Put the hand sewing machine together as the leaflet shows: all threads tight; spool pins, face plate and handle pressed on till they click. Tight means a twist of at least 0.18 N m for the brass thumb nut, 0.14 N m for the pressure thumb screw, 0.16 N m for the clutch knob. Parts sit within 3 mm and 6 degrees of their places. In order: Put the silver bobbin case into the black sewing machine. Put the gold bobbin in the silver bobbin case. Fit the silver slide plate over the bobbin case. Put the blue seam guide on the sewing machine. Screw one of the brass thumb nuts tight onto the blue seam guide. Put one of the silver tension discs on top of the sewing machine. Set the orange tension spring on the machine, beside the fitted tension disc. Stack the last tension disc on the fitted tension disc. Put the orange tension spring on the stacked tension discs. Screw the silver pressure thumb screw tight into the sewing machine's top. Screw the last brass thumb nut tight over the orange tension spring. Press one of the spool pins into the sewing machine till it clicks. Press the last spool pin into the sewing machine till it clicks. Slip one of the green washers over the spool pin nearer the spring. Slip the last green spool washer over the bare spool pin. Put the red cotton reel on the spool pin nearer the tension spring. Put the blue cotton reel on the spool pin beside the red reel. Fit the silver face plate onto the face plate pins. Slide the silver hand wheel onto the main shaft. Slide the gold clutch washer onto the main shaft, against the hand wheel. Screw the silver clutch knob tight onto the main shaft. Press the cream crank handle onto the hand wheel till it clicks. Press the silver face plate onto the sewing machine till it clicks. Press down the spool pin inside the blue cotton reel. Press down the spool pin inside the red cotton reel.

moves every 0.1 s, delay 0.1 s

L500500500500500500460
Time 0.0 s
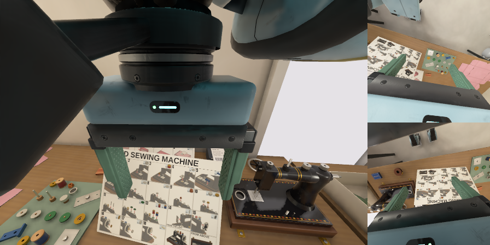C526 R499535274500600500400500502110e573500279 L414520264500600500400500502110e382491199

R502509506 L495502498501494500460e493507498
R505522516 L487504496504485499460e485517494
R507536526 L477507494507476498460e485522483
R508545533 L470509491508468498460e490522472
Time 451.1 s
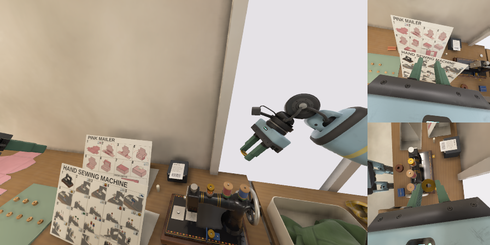C526 R557576335448585505505497600033e629558275 L401555319517573566597500474030e359530215

B500496493
B500497494
B499498496
B499499498
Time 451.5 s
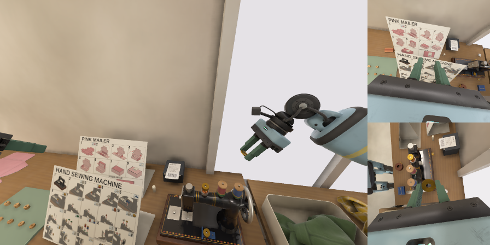C526 R557576335448585505505497600033e628558275 L401555319517573566597500474030e358530215

hold
hold
hold
hold
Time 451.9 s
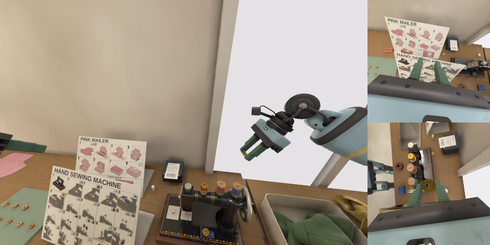C526 R557576335448585505505497600033e628558276 L401555319517573566597500474030e358530215

hold
hold
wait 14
R505510495501501505500
R510521489501501512500
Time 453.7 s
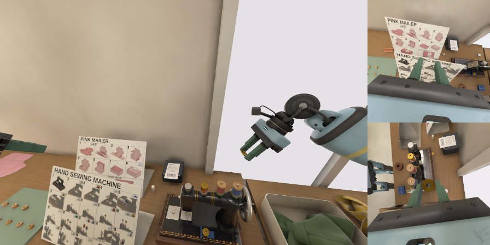C526 R557576335447585505505497600033e630559273 L401555319517573566597500474030e358530214

R518530484501502517500
R524535482502502521500
R527539481502502522500
R526539482502502522500
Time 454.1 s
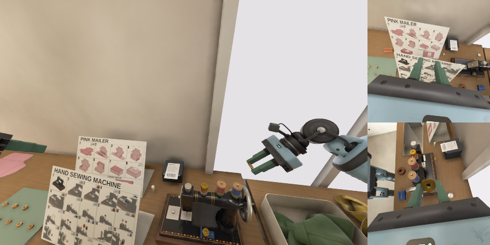C526 R565591328427567509508496600033e641567252 L401555319518573566597500474030e358530215

R521537484501502522500
R514535485501501522500
R506532485502501522500
R500528486502501522500
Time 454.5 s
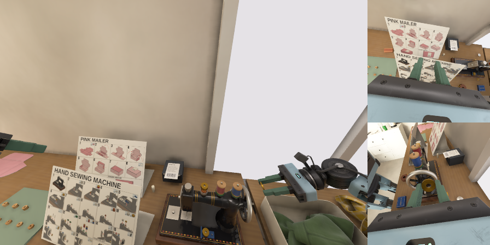C526 R573606321409539512512498599033e643571240 L401555319518573566597500474030e358530215

R494524488501501522500
R490519491501501520500e493523500
R489512494501501515500
R491506497501500510500
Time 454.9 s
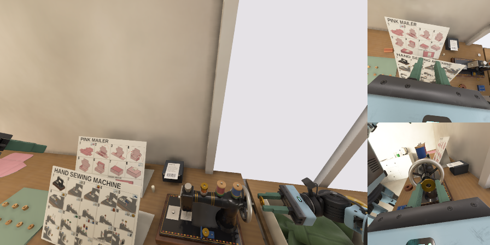C526 R571616316401508515515500599033e641581240 L401555319517573566597500474030e358530215

R494502499501500505500
R497501500500500502500
R498500500
hold
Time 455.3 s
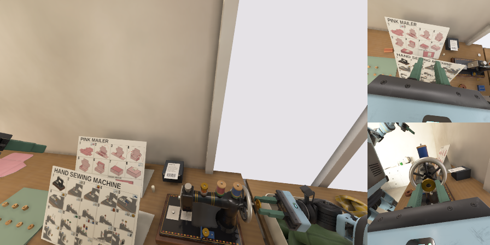C526 R569617316401501515515500599033e640583240 L401555319517573566597500474030e358530214

hold
hold
R495499500
R491499500500500501500
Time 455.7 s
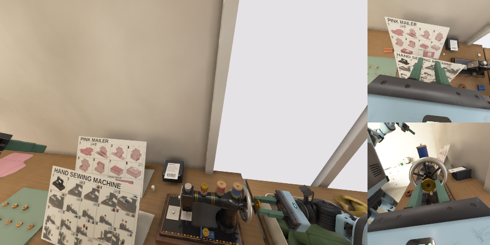C526 R568617316401501515515500599033e640584240 L401555319517573566597500474030e358530215

R493499500
R497499500
R499500500
hold
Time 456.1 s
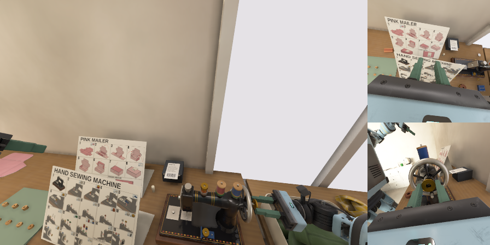C526 R565617316401500515515500599033e639584240 L401555319517573566597500474030e358530215

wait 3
R499500501
R497500501
R495500501
R492500501
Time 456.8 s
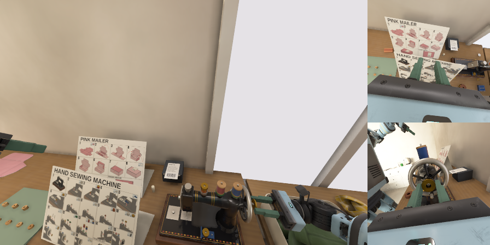C526 R564617316401500515515500599033e639585241 L401555319517573566597500474030e358530214

R489500501
hold
R498500500
hold
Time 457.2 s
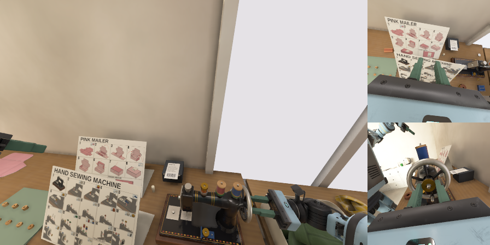C526 R561617316401500515515500599033e638586241 L401555319517573566597500474030e358530215

hold
R499500500500500500510
R499500500500500500506
hold
hold
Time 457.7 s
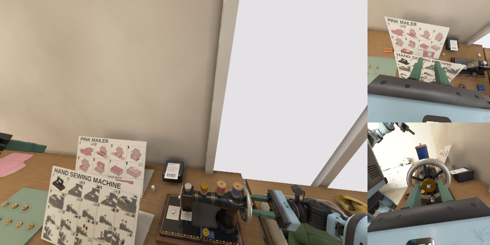C526 R561617316401500515515500599039e638586241 L401555319517573566597500474030e358530215

R504500500500500499500
R512501499501500496500
R517503500501500490500
R517506502502499484500
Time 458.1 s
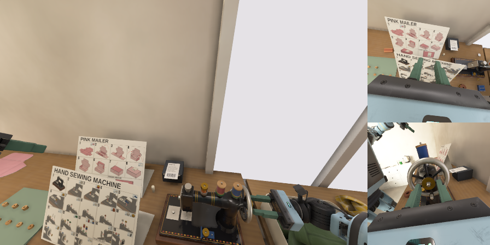C526 R565617316401508515515498599039e640583240 L401555319517573566597500474030e358530215

R515509504502499479500
R514511507502499477500
R513513510502498476500
R511516513502497476500
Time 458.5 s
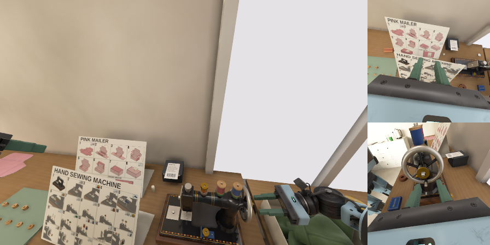C526 R572622319409540513510491599039e642576242 L401555319517573566597500474030e358530215

R509517515501497476500
R506517517501497475500
R503517520501496475510
R501518523501495476500
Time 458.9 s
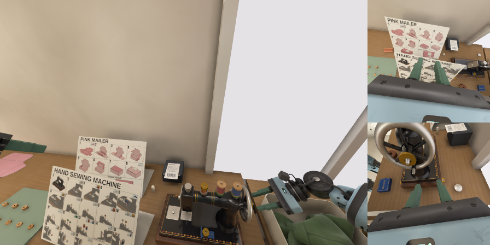C526 R574629325426566511503487599039e641575247 L401555319517573566597500474030e358530215

R498519529501495476500e482503538
R495520535501496475500
R492523542500495475500
R490527546499495476500
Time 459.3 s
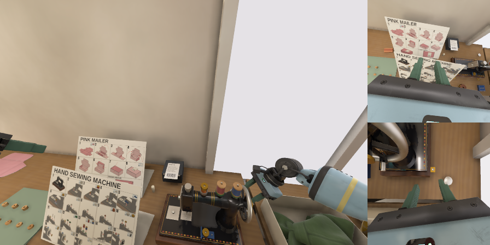C526 R573639342458591506489489599049e628578270 L401555319517573566597500474030e358530215

R490530543499495476500
R493533535498494476500
R496531523498495479500
R499525511499496484500
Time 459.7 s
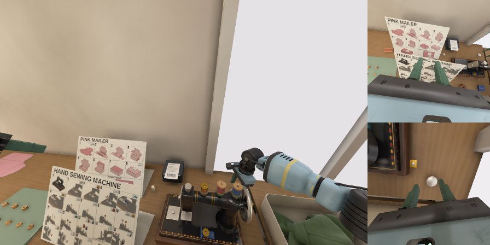C526 R569652357491600501479498598049e606580289 L401555318517573566597500474030e359530214

R502516503500497490500
R502507500500499496500
hold
R499501500
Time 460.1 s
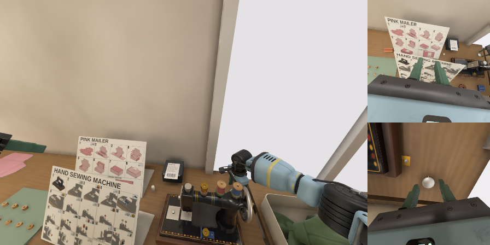C526 R570657358500600500477500597049e602581291 L401555319517573566597500474030e358530214

hold
R501504500
R505511499
R505516498
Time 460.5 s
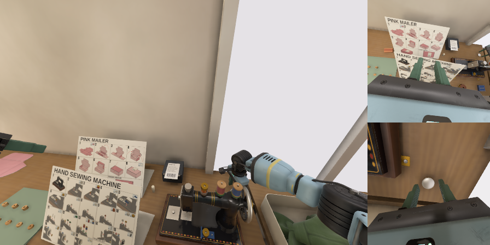C526 R571659358500600500477500597049e602582291 L401555319517573566597500474030e358530214

R502516499
R500513500
R500507500
R501503500
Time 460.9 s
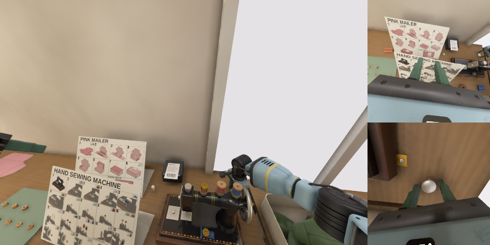C526 R571664358500600500477500597049e600585291 L401555319517573566597500474030e358530214

R500501500
hold
R500500500500500500477
hold
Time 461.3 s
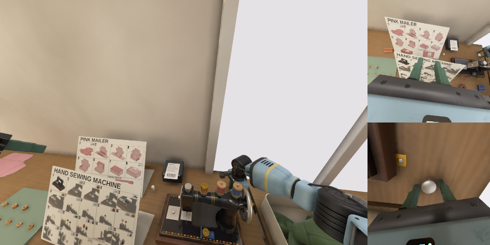C526 R571665358500600500477500597042e600585291 L401555319517573566597500474030e358530214

hold
hold
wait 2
R499491500500500502490
R499483500501501505500
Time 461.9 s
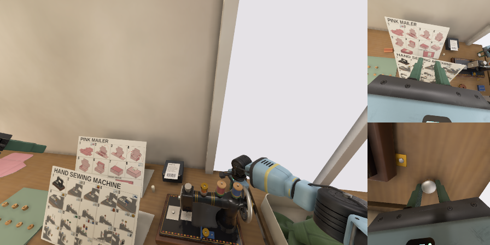C526 R571664358500600500477500597034e601584290 L401555319517573566597500474030e358530214

R498477499501502510500
R497476495501504515500
R498472491502505520500
R500469485502505522500
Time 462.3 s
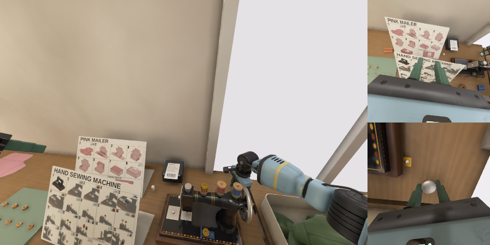C526 R570654356482598503481494598034e612582284 L401555319517573566597500474030e358530214

R504467476501505523500
R507466468500505523500
R509468461500504523500
R509470457500504523500
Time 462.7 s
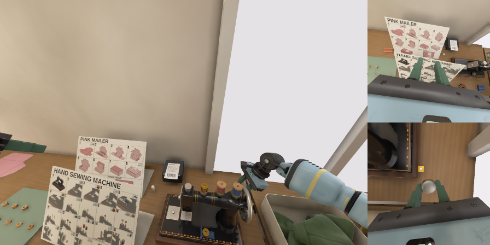C526 R572641347454589507491488599034e625581272 L401555319518573566597500474030e358530214

R508475460499504524500
R505479466499504524500
R502482472499503524500
R500483476498503523500
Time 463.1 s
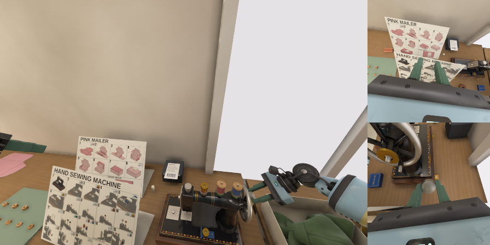C526 R575629329424564511503487599034e639577249 L401555319518573566597500474030e358530214

R498484478498503523500
R496485480498502523500
R494485483498502523500e502502488
R492486486498502522500
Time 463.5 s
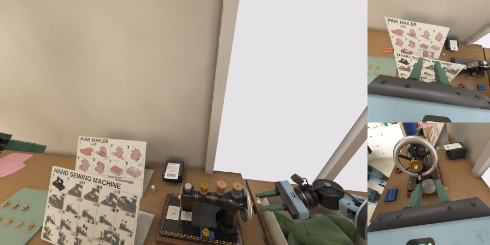C526 R574622319407535513511492599034e642578241 L401555319518573566597500474030e358530214

R490488490498501520500
R488492493498500518500
R490493497499500514500
R493496500499500509500
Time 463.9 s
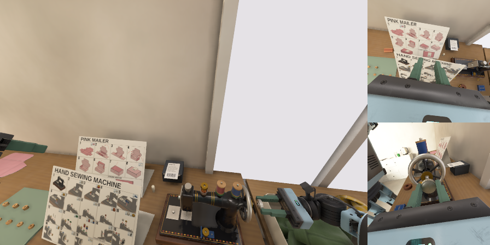C526 R570618316401510514513497599034e641582240 L401555319518573566597500474030e358531215

R496498500499500505500
R497499500500500503500
hold
hold
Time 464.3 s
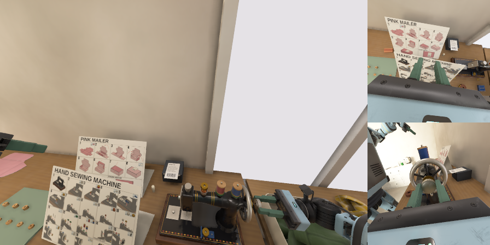C526 R568616316401500514514499599034e639585240 L401555319517573566597500474030e358531215

hold
R498500500
R496500500
R495500500
